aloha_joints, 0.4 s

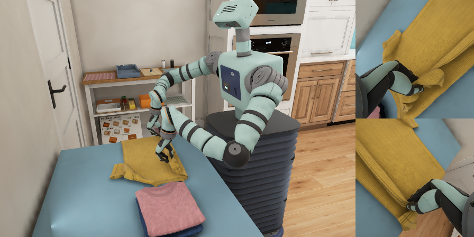R joints 63 47 -64 109 91 -103 102, 435 -117 31, -46 -1 -89, 89 3 -46, 0, tips 13 30 105, 18 40 105, 3 39 105. L joints 46 37 -40 109 90 -126 101, 440 133 35, -45 0 -89, -89 2 45, 0, tips 13 -28 105, 18 -41 105, 6 -41 105. Torso joints 218. Base. Camera 633 992 588, -24 -89 -39, -96 27 -2
[0.804, 0.652, -0.699, 1.907, 1.575, -2.201, 1.768, 0.00, 0.013, -0.028, 0.105, 0.018, -0.041, 0.105, 0.006, -0.041, 0.105, 1.098, 0.823, -1.112, 1.905, 1.591, -1.799, 1.786, 0.00, 0.013, 0.030, 0.105, 0.018, 0.040, 0.105, 0.003, 0.039, 0.105, 0.218, 0.000, 0.000, 0.000]

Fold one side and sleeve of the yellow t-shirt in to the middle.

[0.919, 0.645, -0.752, 1.703, 1.860, -2.268, 1.775, 0.00, 0.017, -0.060, 0.091, 0.015, -0.022, 0.095, 0.004, -0.032, 0.100, 1.169, 0.768, -1.132, 1.688, 1.868, -1.861, 1.672, 0.00, 0.016, 0.061, 0.090, 0.015, 0.021, 0.094, 0.005, 0.029, 0.099, 0.218, 0.000, 0.000, 0.000]
